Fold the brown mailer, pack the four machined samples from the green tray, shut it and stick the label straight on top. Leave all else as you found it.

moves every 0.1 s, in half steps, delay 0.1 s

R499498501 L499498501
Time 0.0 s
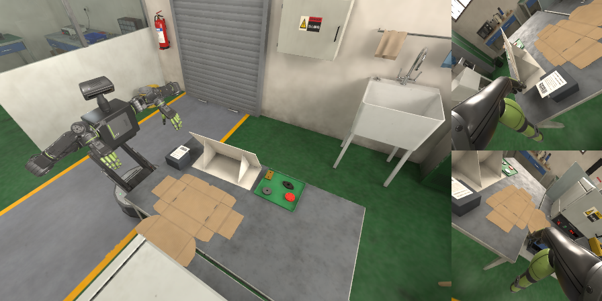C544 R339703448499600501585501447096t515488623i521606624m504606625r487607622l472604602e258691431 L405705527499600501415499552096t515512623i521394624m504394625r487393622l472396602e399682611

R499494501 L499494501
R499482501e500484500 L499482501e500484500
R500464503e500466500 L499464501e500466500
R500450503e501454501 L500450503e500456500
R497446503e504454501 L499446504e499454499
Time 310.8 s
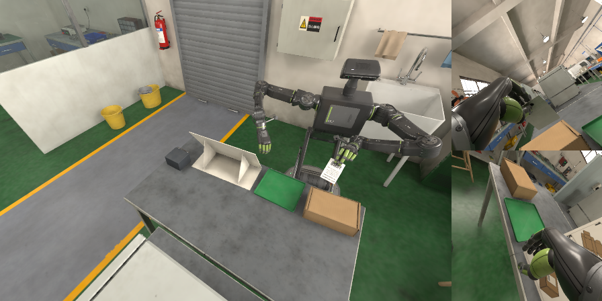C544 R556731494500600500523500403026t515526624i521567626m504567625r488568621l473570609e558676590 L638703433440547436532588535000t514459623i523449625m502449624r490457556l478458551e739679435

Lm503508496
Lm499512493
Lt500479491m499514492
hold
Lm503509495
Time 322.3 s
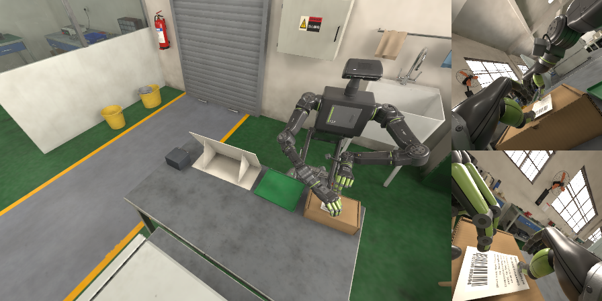C544 R622734385529585456546447429025t515527624i521567626m504567625r488568621l473570609e587714496 L639729413463564433531577557018t515471625i523438625m506438625r490460566l479461559e732690435

R511504524t498492501 L591470475500498500500e593470507
R514504529500500500500 L599468466e608468515
R517504531e489510511 L599466466e609470526
R515506531t501492501e485510519 L599468466500498500500e610474536
R517504531t502492502e483508519 L596466465e606476543
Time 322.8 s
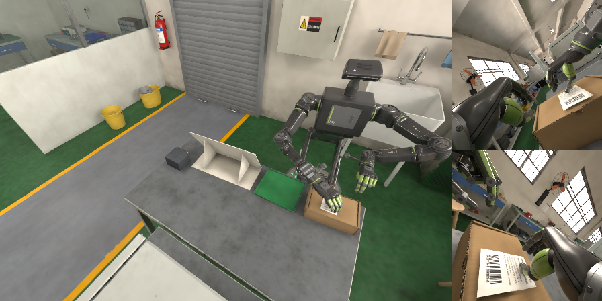C544 R625734391528585455546447429027t512526624i521567626m504567625r488568621l473570609e582716501 L664721404464564432530577557016t515469625i523438625m506438625r490460566l479461559e760682440

R514506529t503493502e484508517 L594470465e604482552
R514506529t504493502 L579472472e585488551
R515506531 L544484488
R515506531t504492501
R513506530t503493500 L498498501
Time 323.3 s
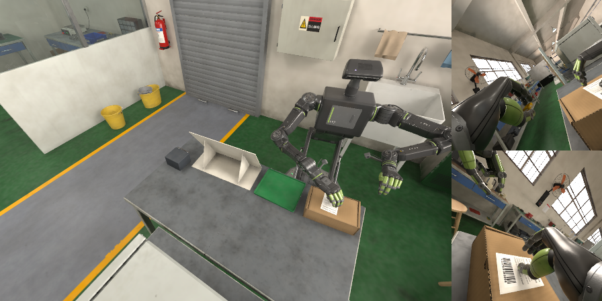C544 R629734397528585455546447429027t514525625i521567626m504567625r488568621l473570609e578717505 L681716398464564432529577557016t515469625i523438625m506438625r490460566l479461559e778679449

R514506529t503494500
R514504529
R513504525
R509504516
Rt501495501 L499498502
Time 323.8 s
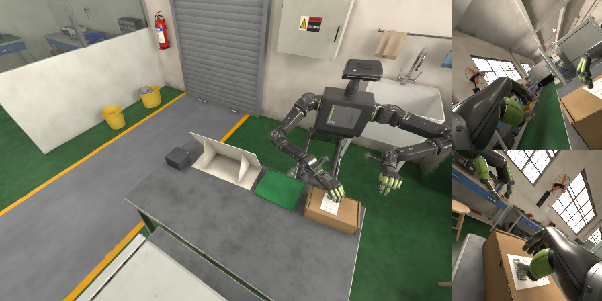C544 R632734403528585455546447429028t516525624i521567626m504567625r488568621l473570609e576719509 L681716398464564432529577557016t515469625i523438625m506438625r490460566l479461559e778679449

Rt501496501
hold
Rt500496501
Lt500503500i500496500m500496500
R502502508t500496501 Lt500515500i500485500m500484500
R506502513 Lt500525500i500475500m500475501
R507502517t500496501 Lm500479500
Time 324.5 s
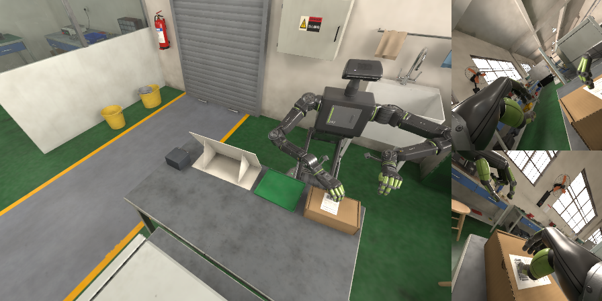C544 R633734404529585456546447429027t515526625i521567626m504567625r488568621l473570609e575719509 L680716398464564432529577557034t515477625i524428625m506429625r490460566l479461559e778679449

R509500516t500496501
R506484513
R502460508t500497500
R491434511498504501500t500501500
R477420523498508501500t500503499
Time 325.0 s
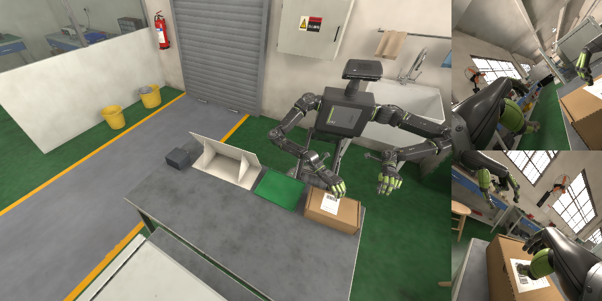C544 R634729407528585456546447428030t515522625i521567626m504567625r488568621l473570609e574718510 L680716398464564432529577557067t515494625i523412625m506412625r490460566l479461559e778679449

R455434546498520499500t500503499
R435456564498532499500
R424476575498538499500t500501500
R420480577498540499500
R420482577498538499500
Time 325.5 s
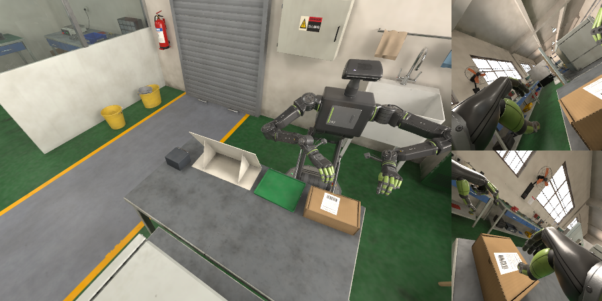C544 R616715423515583447523445420027t515526625i521567626m504567625r488568621l473570609e564717526 L680716398464564432529577557067t515494625i523412625m506412625r490460566l479461559e778679449

R422482576498538499500
R422484576498538499500e471488583
R425484573498538499500e475482580
R448488552498526501500
hold
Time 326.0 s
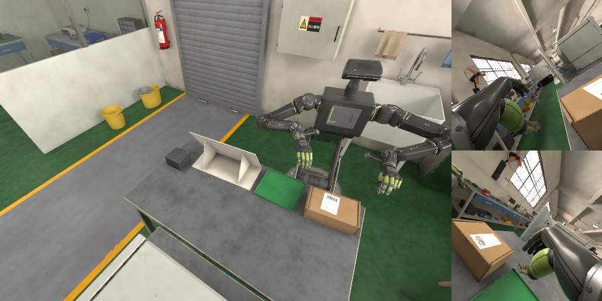C544 R598711440499582442497442418026t515526625i521567626m504567625r488568621l473570609e558715544 L680716398464564432529577557067t515494625i523412625m506412625r490460566l479461560e778679449

R497500503
hold
hold
hold
hold
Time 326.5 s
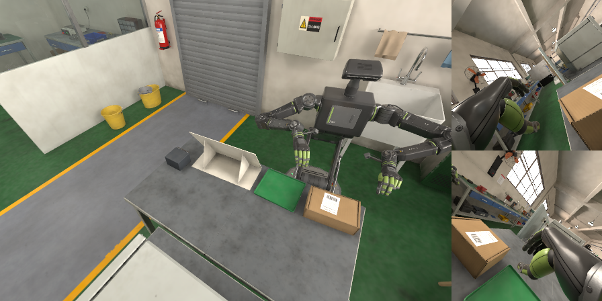C544 R596711441497582442496442418026t515526625i521567626m504567625r488568621l473570609e557714547 L680716398464564432530576557067t515494625i523412625m506412625r490460566l479461559e778679449

hold
L501498502
hold
hold
hold
